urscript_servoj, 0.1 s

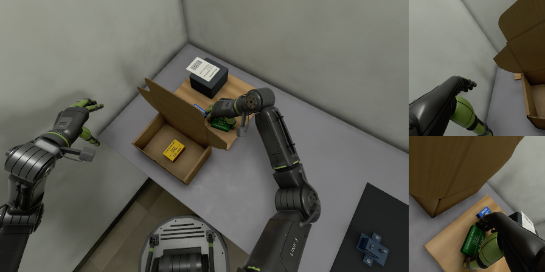R joints 50 41 -34 76 81 -80 -47, 555 -256 29, 1 0 -100, 43 90 0, 79, tips 15 -1 125, 21 94 126, 4 94 125, -13 95 122, -27 91 109. L joints 48 27 -32 125 22 -99 38, 515 136 179, 32 -2 -95, -94 11 -32, 96, tips 15 12 123, 21 -106 124, 4 -106 125, -13 -107 122, -28 -104 102. Torso joints 365. Base. Camera 223 -203 710, 39 2 -92, -7 -100 -5
servoj([0.8736, 0.7072, -0.5932, 1.3317, 1.4101, -1.4021, -0.8240]) # right
rq_move(44) # right
set_thumb([0.015, -0.001, 0.125]) # right
set_index([0.021, 0.094, 0.126]) # right
set_middle([0.004, 0.094, 0.125]) # right
set_ring([-0.013, 0.095, 0.122]) # right
set_little([-0.027, 0.091, 0.109]) # right
servoj([0.8346, 0.4707, -0.5562, 2.1776, 0.3822, -1.7288, 0.6611]) # left
rq_move(0) # left
set_thumb([0.015, 0.012, 0.123]) # left
set_index([0.021, -0.106, 0.124]) # left
set_middle([0.004, -0.106, 0.125]) # left
set_ring([-0.013, -0.107, 0.122]) # left
set_little([-0.028, -0.104, 0.102]) # left
set_torso([0.365])
set_base([0.000, 0.000, 0.0000])

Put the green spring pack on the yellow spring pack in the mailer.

servoj([0.8702, 0.7063, -0.5936, 1.3286, 1.4086, -1.3981, -0.8280]) # right
rq_move(63) # right
set_thumb([0.015, 0.003, 0.125]) # right
set_index([0.021, 0.091, 0.126]) # right
set_middle([0.004, 0.089, 0.125]) # right
set_ring([-0.013, 0.091, 0.122]) # right
set_little([-0.027, 0.086, 0.109]) # right
set_base([0.000, 0.000, -0.0001])
